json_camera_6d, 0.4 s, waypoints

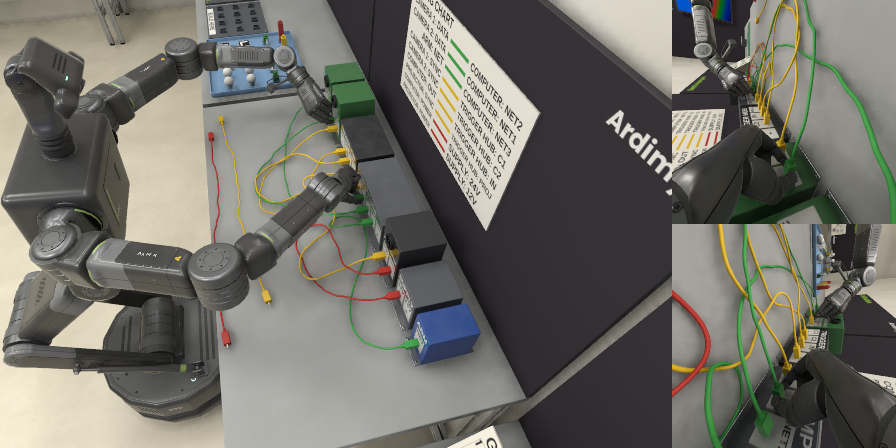R 59 -74 1149, 66 30 69, -34 -70 63, 1, tips 19 36 124, 16 60 125, 6 45 63, -10 43 56, -22 42 51. L -22 -340 1364, 68 38 63, -10 -80 59, 2, tips 19 -35 123, 16 -59 125, 7 -45 63, -10 -43 56, -22 -42 51. Base. Camera 1777, 0 -63 -78
{"right": {"position": [0.059, -0.074, 1.149], "rotation": [-0.670, 0.650, 0.358, -0.337, -0.697, 0.633], "gripper": 0.001, "thumb": [0.019, 0.036, 0.124], "index": [0.016, 0.060, 0.125], "middle": [0.006, 0.045, 0.063], "ring": [-0.010, 0.043, 0.056], "little": [-0.022, 0.042, 0.051]}, "left": {"position": [-0.022, -0.340, 1.364], "rotation": [-0.727, 0.463, 0.508, -0.097, -0.801, 0.590], "gripper": 0.002, "thumb": [0.019, -0.035, 0.123], "index": [0.016, -0.059, 0.125], "middle": [0.007, -0.045, 0.063], "ring": [-0.010, -0.043, 0.056], "little": [-0.022, -0.042, 0.051]}, "base": [0.000, 0.000, 0.000]}

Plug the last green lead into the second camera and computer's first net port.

{"right": {"position": [0.055, -0.073, 1.148], "rotation": [-0.670, 0.643, 0.371, -0.322, -0.702, 0.635], "gripper": 0.000, "thumb": [0.018, 0.035, 0.124], "index": [0.016, 0.061, 0.125], "middle": [0.006, 0.044, 0.064], "ring": [-0.010, 0.042, 0.056], "little": [-0.021, 0.041, 0.052]}, "left": {"position": [-0.026, -0.338, 1.363], "rotation": [-0.720, 0.471, 0.509, -0.106, -0.800, 0.591], "gripper": 0.000, "thumb": [0.019, -0.034, 0.123], "index": [0.016, -0.061, 0.125], "middle": [0.007, -0.045, 0.064], "ring": [-0.010, -0.043, 0.056], "little": [-0.022, -0.042, 0.051]}, "base": [0.000, 0.000, 0.000]}
